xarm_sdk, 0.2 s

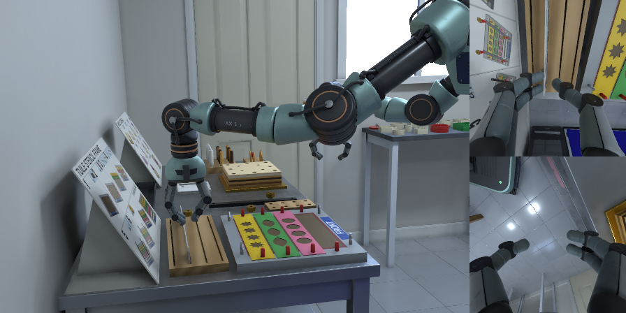R 598 -171 117, 0 0 -100, 94 34 0, 54, tips 0 -36 134, 12 35 135, -12 35 134. L 550 551 114, 6 -6 -100, -64 -77 0, 12, tips 0 15 145, 12 -13 146, -12 -14 147. Base. Camera -201 1213 450, 66 -73 -20, -75 -67 -3
right.set_servo_cartesian([597.7, -170.9, 117.2, 179.8, 0.0, 109.7])
right.set_gripper_position(365)
right.move_thumb(0.0, -36.0, 133.7)
right.move_index(11.5, 35.3, 134.6)
right.move_middle(-11.5, 35.3, 134.5)
left.set_servo_cartesian([549.8, 551.3, 114.0, 179.9, -4.9, -39.5])
left.set_gripper_position(79)
left.move_thumb(0.0, 15.0, 145.2)
left.move_index(11.5, -13.5, 146.3)
left.move_middle(-11.5, -14.1, 146.7)
base.move(0.0, 0.0, 0.0)

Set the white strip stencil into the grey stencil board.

right.set_servo_cartesian([597.7, -171.1, 117.0, 179.8, 0.0, 109.7])
right.set_gripper_position(364)
right.move_thumb(0.0, -35.2, 133.6)
right.move_index(11.5, 35.1, 134.5)
right.move_middle(-11.5, 35.1, 134.4)
left.set_servo_cartesian([548.4, 554.0, 107.3, 179.9, -4.9, -39.5])
left.set_gripper_position(77)
left.move_thumb(0.0, 15.1, 145.2)
left.move_index(11.5, -13.7, 146.4)
left.move_middle(-11.5, -14.5, 146.7)
base.move(-0.2, 0.1, 0.0)
